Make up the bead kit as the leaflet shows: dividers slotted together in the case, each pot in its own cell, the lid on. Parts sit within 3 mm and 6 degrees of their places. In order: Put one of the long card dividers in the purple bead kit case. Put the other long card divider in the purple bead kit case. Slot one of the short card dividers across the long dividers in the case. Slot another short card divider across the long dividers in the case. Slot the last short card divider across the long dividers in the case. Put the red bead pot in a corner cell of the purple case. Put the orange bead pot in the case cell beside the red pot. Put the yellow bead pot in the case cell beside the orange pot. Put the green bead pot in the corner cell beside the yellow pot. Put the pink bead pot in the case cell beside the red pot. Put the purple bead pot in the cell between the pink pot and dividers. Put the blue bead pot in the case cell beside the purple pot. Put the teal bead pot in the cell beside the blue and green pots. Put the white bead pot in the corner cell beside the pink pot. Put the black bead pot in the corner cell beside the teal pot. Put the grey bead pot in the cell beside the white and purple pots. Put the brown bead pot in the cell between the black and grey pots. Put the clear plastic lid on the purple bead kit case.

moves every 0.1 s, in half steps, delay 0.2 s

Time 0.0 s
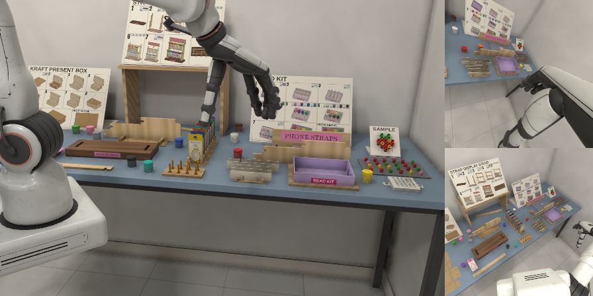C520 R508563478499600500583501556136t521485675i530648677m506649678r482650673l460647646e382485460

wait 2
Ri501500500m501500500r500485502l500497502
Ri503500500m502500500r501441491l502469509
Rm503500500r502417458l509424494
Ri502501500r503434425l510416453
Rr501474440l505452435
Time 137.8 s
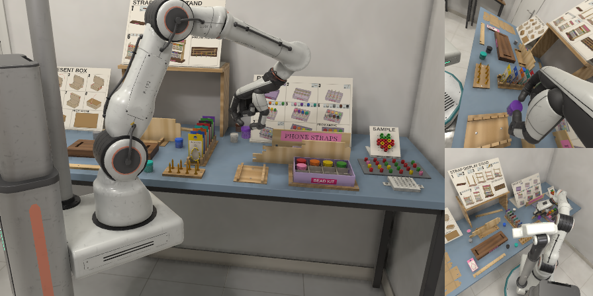C520 R529599569493600501428495569013t524542655i525589657m509563592r486560582l469559575e471511505

R608512478499524497500
R608512478499524497500
R608512478500524496500
R608518478500524496500
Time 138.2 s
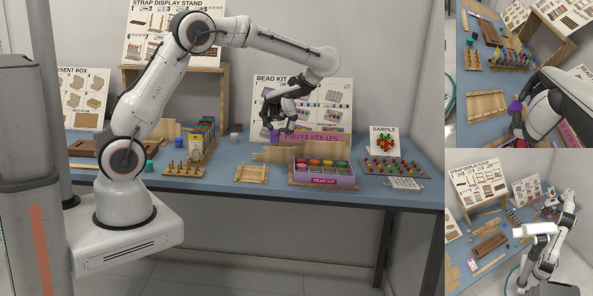C520 R553602564493600501442495581013t524542655i525589657m509563592r486560582l469559575e485519505

R609524477502524497500
R593536481501522498500
R574548486499520497500
R547552491500514496500
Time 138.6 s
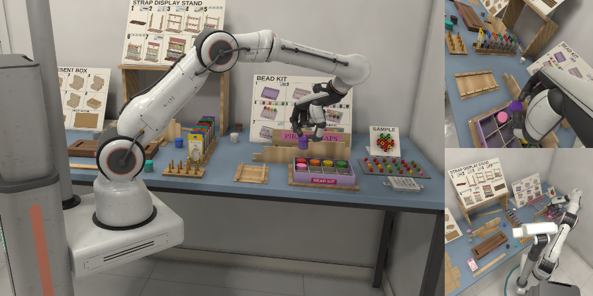C520 R575607560493600502457495590013t524542655i525589657m509563592r486560582l469559575e500531504

R524548495500508496500
R506534501500504496500
R499516502
hold
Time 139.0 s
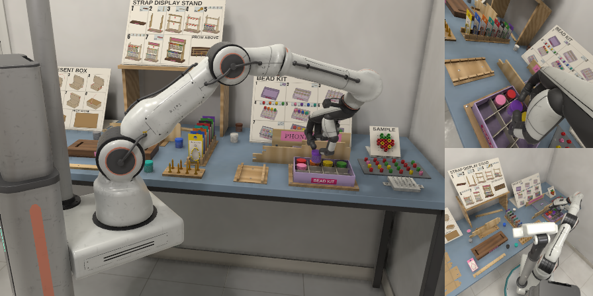C520 R582618558494600502464496593013t524542655i525589657m509563592r486560582l469559575e504535504

hold
Rt500503499m500500502r500500501l501499501
Rm500499503r500499502l501499502
R497500501m500499503
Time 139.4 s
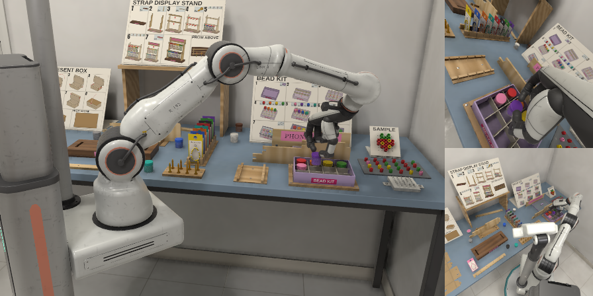C520 R582618558495600502464496593013t524542655i525589657m509563592r486560582l469558575e503535504

R496500500m500500502r499500502
hold
hold
hold
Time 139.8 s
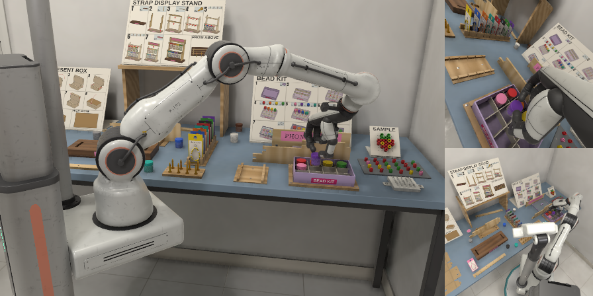C520 R582618559495600502464496593013t524542655i525589657m509563595r486559585l469558577e503534504

R500500500499498502500
R500502500498496503500
R502506501496496507500m500500501l501499501
R502510501495494509500
R500518500
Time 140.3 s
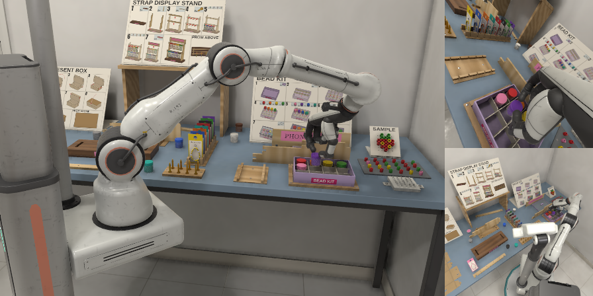C520 R582619559493600501463496593013t524542655i525589657m509563595r485559585l469558577e505538505

R500522500499498502500
R498522499
R498524499
R498522499
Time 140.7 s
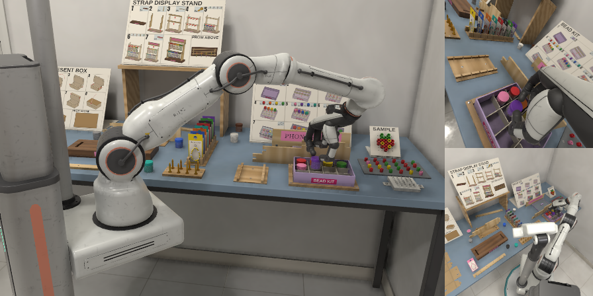C520 R582623559489599499460497592013t524542655i525589657m509563596r485559585l470557578e508542506

R498520499
R498514499
R498508499
R498502499
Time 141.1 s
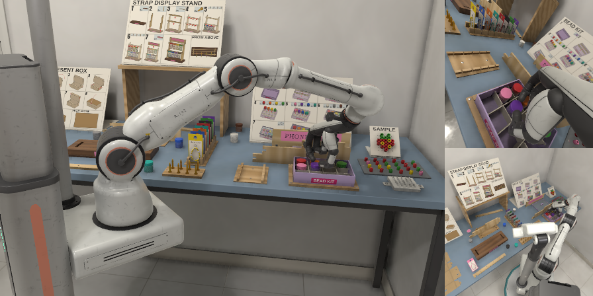C520 R582628559489599499460497592013t524542655i525589657m509563596r485559585l470557578e509543506

R498500499
hold
hold
Rt500501500i500499500
Rt499500500i500499500
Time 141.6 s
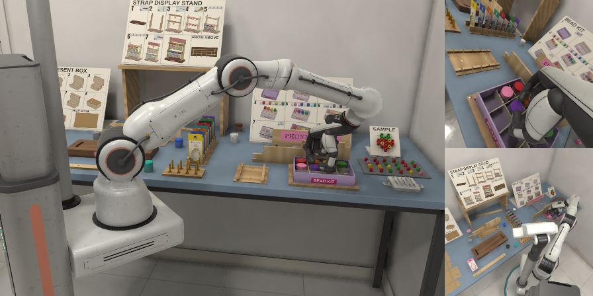C520 R582629559489599499460497592013t524542655i525589657m509563596r485559585l470557578e509543506

Rt500499500i500501500
Rt500498500i500502500
Rt500497500i499504500m500500501r500500501l500500501
Rt500499500m500499505r500500503l500500502
Ri500502500m500499507l500500502
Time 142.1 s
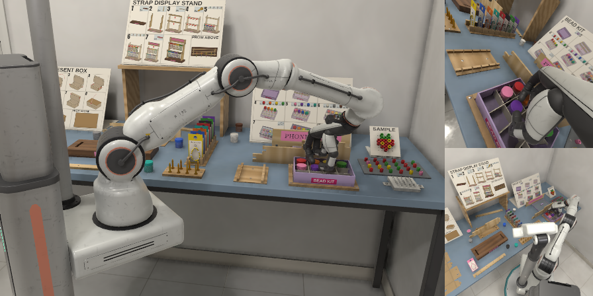C520 R582629559490599499460497592016t524540655i524591657m509563597r486559586l469557578e509543506

Rm500500506r500500503l500500502
R497486501r500500503l500500502
R497464501m500500502r500500503l501500502
R488446505501500498500r500500503l501500502
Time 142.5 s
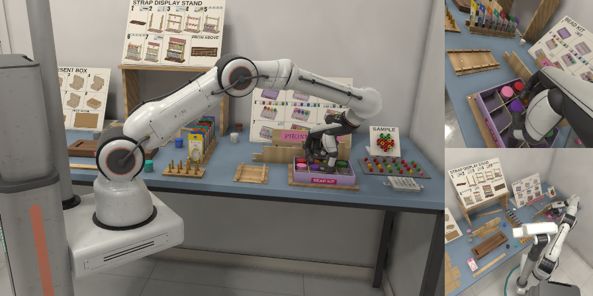C520 R582628559489599499460497592017t524540655i524593657m509562604r486559590l469557581e509543506

R468440514504498498500r500499502l501500502
R447442527506496494500l500499502
R425450539505498491500r500499501
R411462547504498493500r500499501l501499501
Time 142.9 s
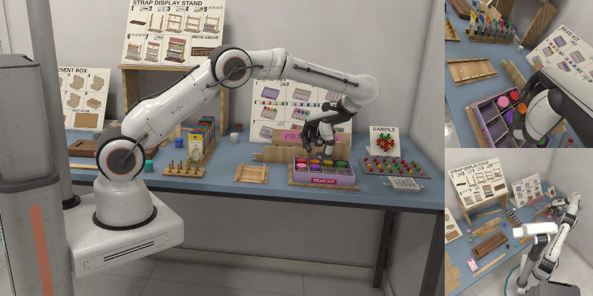C520 R576616562492600502459495591016t524540655i524593657m509562605r486558593l469556584e502533506

R405470550506496494500
R406476549507496492500
R406478549507498492500
R406480549508498495500
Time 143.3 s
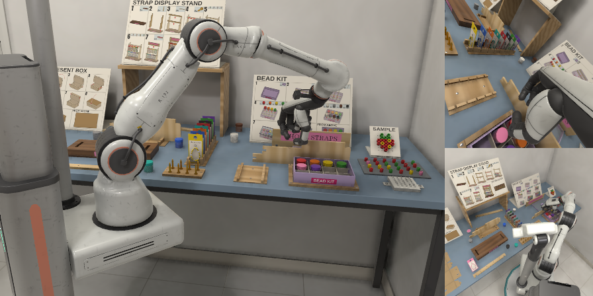C520 R557610573499600505457495590016t524540655i524593657m509562605r486557594l470555585e484518506

R406482549508496495500
R406484549509496493500
R406484549509498493500
R404486548509498493500
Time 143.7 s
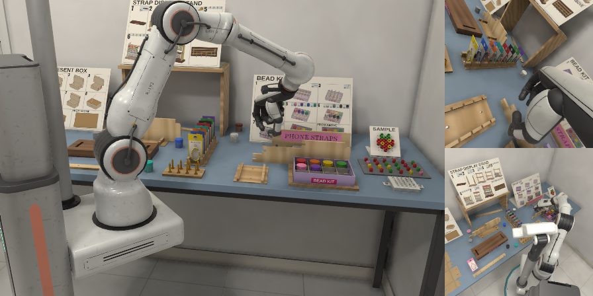C520 R537606585504599510455493589016t524540655i524593657m509562605r486557594l470555585e468509505

R407488547509496493500
R406490549508496495500
R406490549508498495500
R406490549509498493500
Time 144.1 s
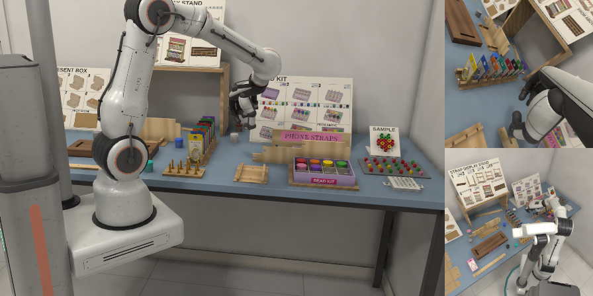C520 R516604596510598515453491588016t524540655i524593657m509562605r486557594l470555585e454505501

R404492548509498493500
R404494548509498493500
R403494549509496493500
R406496549510496494500
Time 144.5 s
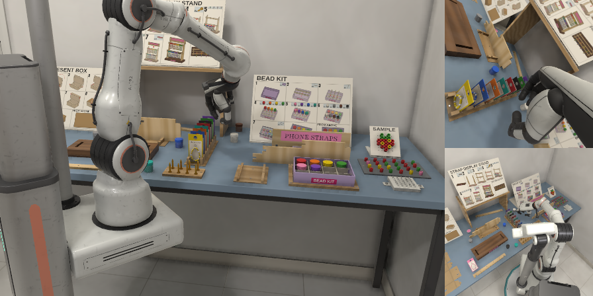C520 R495603608515597519451490587016t524540655i524593657m509562605r486557594l470555585e444502497

R406500549510496494500
R408506550510496494500
R409512551510496494500
R420526548508496495500
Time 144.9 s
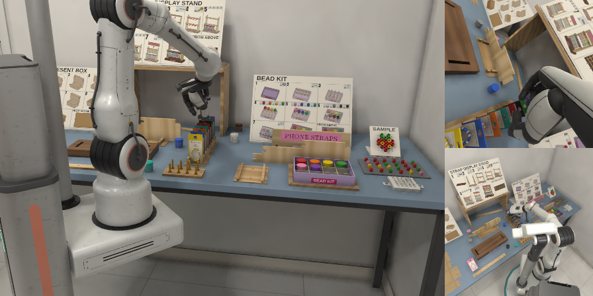C520 R475603619520595525449488585016t524540655i524593657m509562605r486557594l470555585e439502494

R437544544505496499500
R460564537504494500500
R485576526
R499574513502496501500
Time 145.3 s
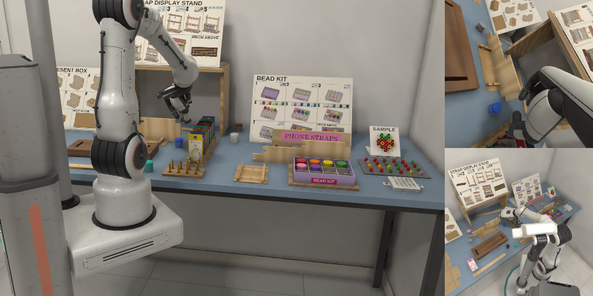C520 R461613629522593528446488583016t524540655i524593657m509562605r486557594l470555585e440503501

R502556504
R502532501
R501514498
hold
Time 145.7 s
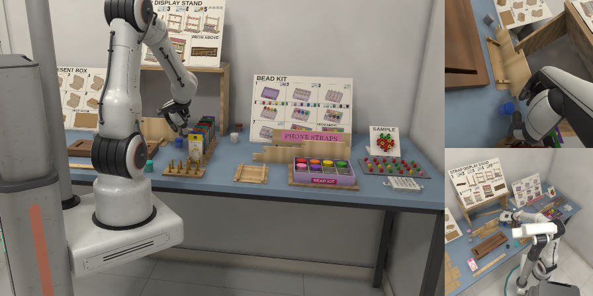C520 R460626631521593529445487582016t524540655i524593657m509562605r486557594l470555585e443505510

hold
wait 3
R501496498
hold
R501498498
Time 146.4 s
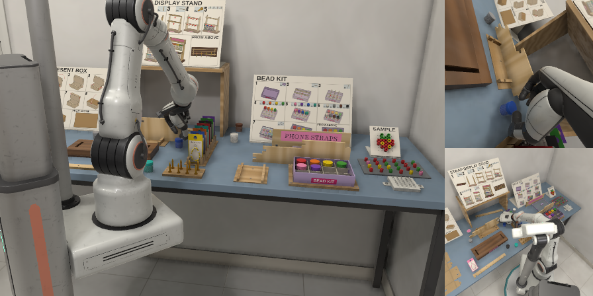C520 R461626631521593529445487582016t524540655i524593657m509562605r486557594l470555585e444505510

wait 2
R501504498t500497500i499503500
R501510498
R502514501t500498500
R500516500
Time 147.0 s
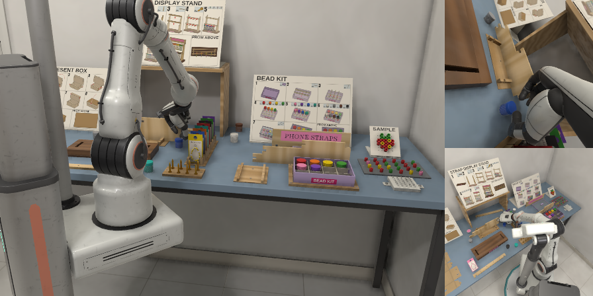C520 R461627631521593529444487582019t524538655i524595657m509562605r486557594l470555585e444505511

R501514498
R499510497
hold
hold
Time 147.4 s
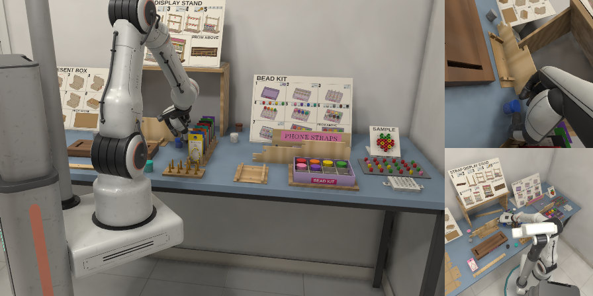C520 R461630631521593529445487582021t524537655i524596657m509562605r486557594l470555585e445506513

R501498498
hold
Rt501504500i501497500
Rt501507500i501494500
Rt501505500
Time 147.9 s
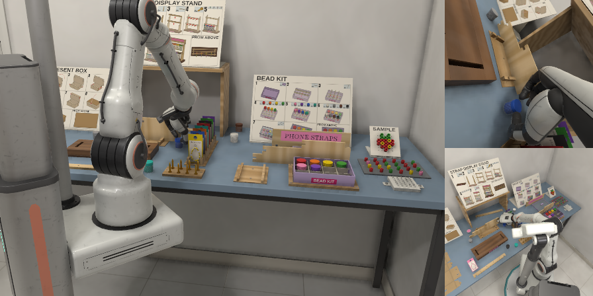C520 R461631631521593529444487582019t524538655i524596657m509562605r486557594l470555585e445506513

Rt500502500i500494500
Rt500498499i500498499
Rt500501498i501497497m500500496r500500496l500501497
R499496497m500499495l501500496
R499486497t500504499i500496499m500500495r500500496l501501496
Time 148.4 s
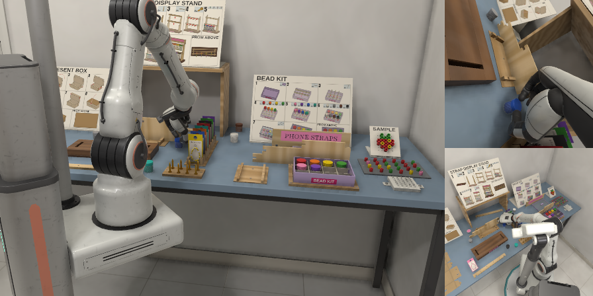C520 R461630631521593529444487582015t524540655i524591657m509562605r486557594l470555584e445506513

R501470498i500497500m500500495r500500496l501501496
R502448497m500500496r500500496
R502430492i501496499m500500496r500501496l500501497
R508412486t501504499m500500496r500501496l500501497
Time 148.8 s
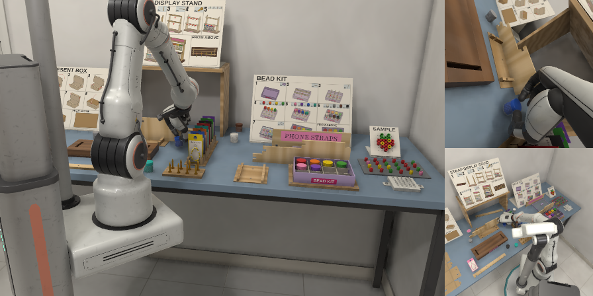C520 R461626631521593529444487582012t524542654i525590656m509561597r486557588l470557579e443505509

R519406476500502500500m500501497l500501497
R536406468500504500500m500501497r500501497l500501498
R550416460499504502500
R566432456497504501500m500501499r499502499
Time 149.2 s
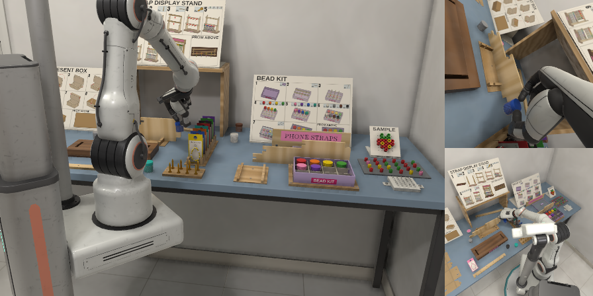C520 R464607628521593530445486582013t525542654i525589657m509562593r486558583l469558575e439502496

R577448453497504501500
R588464450497504501500
R592480450497504501500
R596488452498504499500
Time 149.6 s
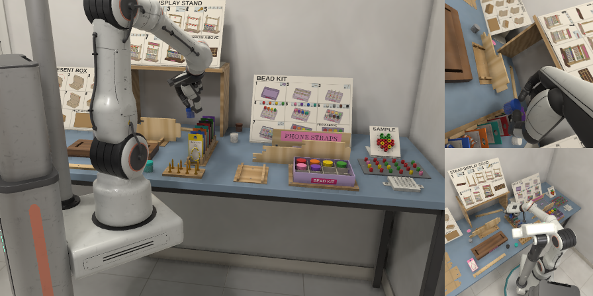C520 R478593618522593529448486584013t525542654i525589657m509563591r485560582l469559574e437502489

R596494452498504499500
R594498451497504501500
R597502451496506500500
R597502451
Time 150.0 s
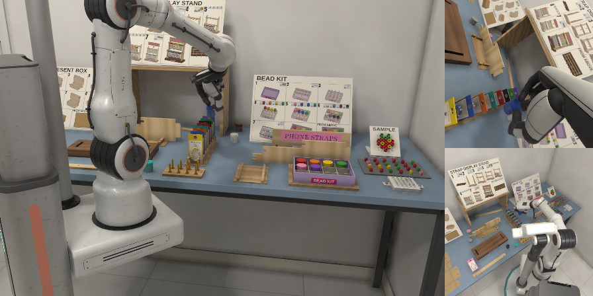C520 R499591608522593529450485585013t525542654i525589657m509563591r485560582l469559574e440502491

R595504450498504499500
R595506450498504499500
R594506451498504499500
R597508451498504499500
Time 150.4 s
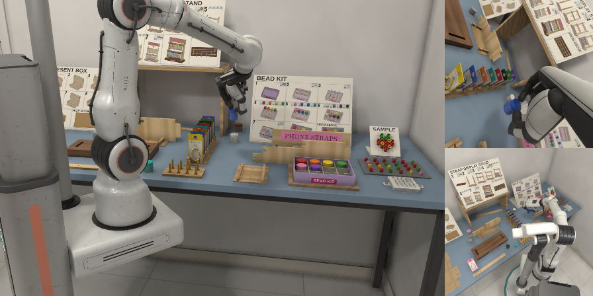C520 R519592597522594527452486587013t525542654i525589657m509563591r485560582l469559574e447503495

R594510451498504499500
R592512450498504499500
R592512450498506499500
R591514452
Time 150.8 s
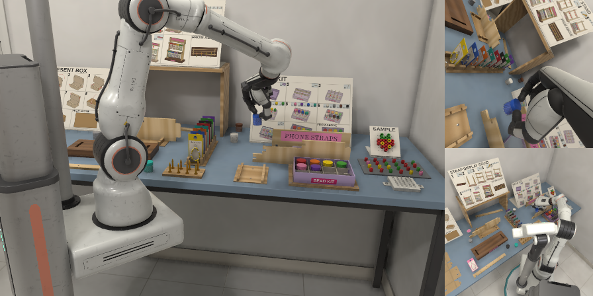C520 R540594586522594526455486588013t525542654i525589657m509563591r485560582l469559574e459505498

R591516452498504499500
R591518449498504499500
R591518449498504499500
R590520451498504499500
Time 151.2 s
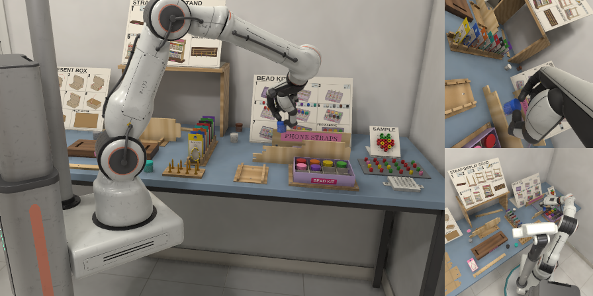C520 R561597575523594525457487589013t525542654i525589657m509563591r485560582l469559574e473511500

R590524451498506499500
R587530452
R582536456499504497500
R565548464499504497500
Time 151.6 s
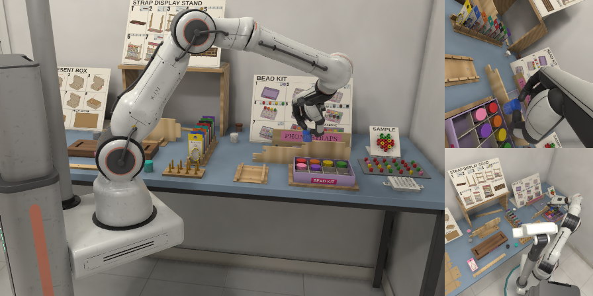C520 R581602564523595523460487591013t525542654i525589657m509563591r485560582l469559574e488519499

R546556474499504497500
R524552487
R507538497
R497520501501502498500
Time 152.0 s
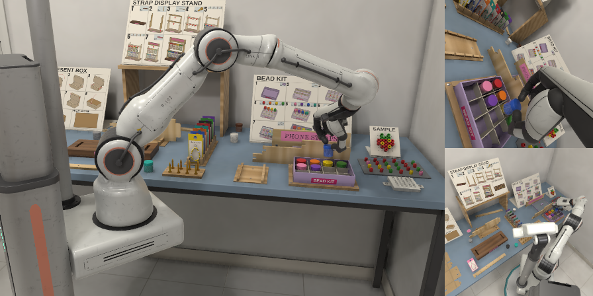C520 R594614557523595523462487592013t525542654i525589657m509563591r485560582l469559574e498528498

hold
hold
hold
hold
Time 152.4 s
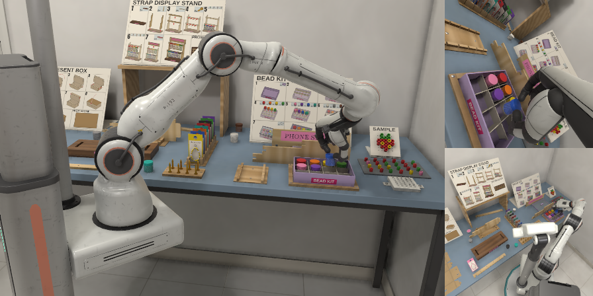C520 R594618557524594523463487592013t525542654i525589657m509563591r485560582l469559574e499528498

R497498501
R495498501
hold
hold
hold
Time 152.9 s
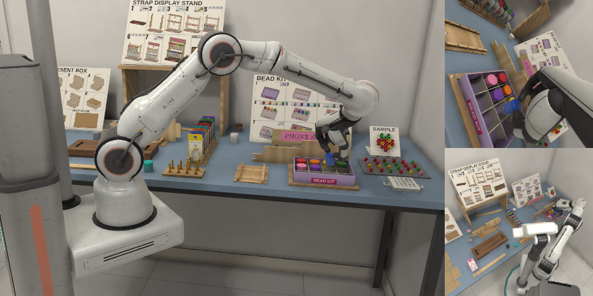C520 R594618557524594523463487592013t525542654i525589657m509563591r485560582l469559574e498528498

R500504500502498501500
R501510498503498502500
R502518497503498502500
R501520498504498500500
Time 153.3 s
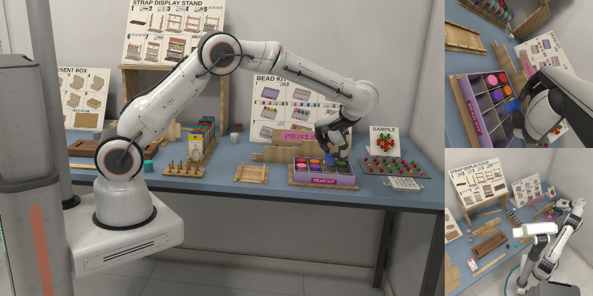C520 R594619557523594524462486592013t525542654i525589657m509563591r485560582l469559574e499529498

R500526500
R498526499
R498524499
R498520499
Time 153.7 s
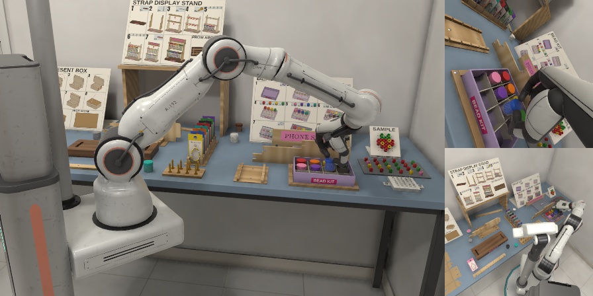C520 R594624557522594526461484591013t525542654i525589657m509563591r485560582l469559574e502531497

R497516501
R497510501
R498504499
hold
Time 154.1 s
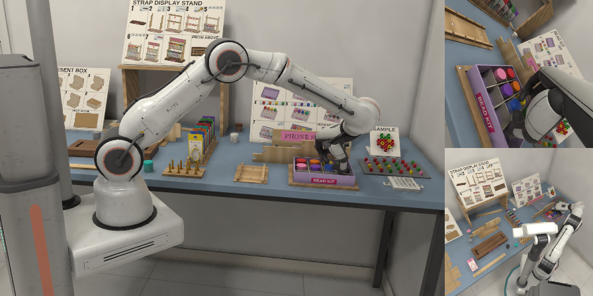C520 R594629557522594526461484591013t525542654i525589657m509563591r485560582l469559574e503533498

hold
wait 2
Rt500502500
Rt500501500i500499500
Rt500499500i500501500
